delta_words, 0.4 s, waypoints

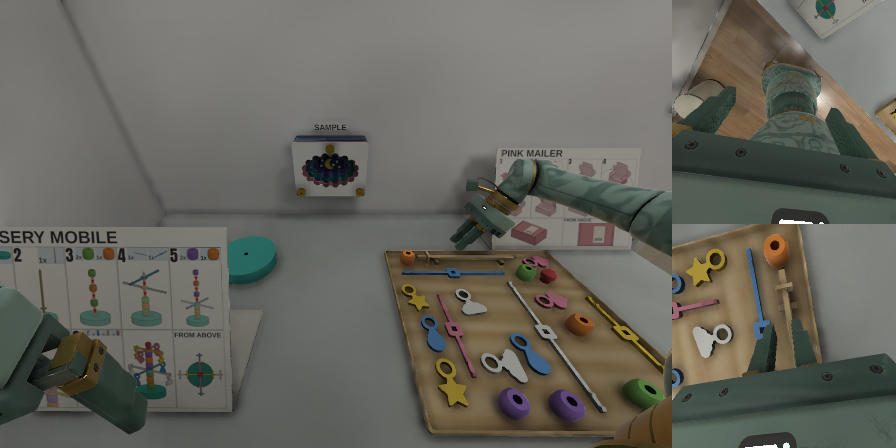R 323 391 487, -49 87 -1, -2 0 100, 20. L -206 214 38, 0 100 0, 89 0 46, 110. Base. Head -27 34. Camera 472, 0 57 82, 100 0 0

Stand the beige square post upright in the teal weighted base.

R left 10 down 57 away 6 cw 1 tipleft 1 L right 0 B500500500
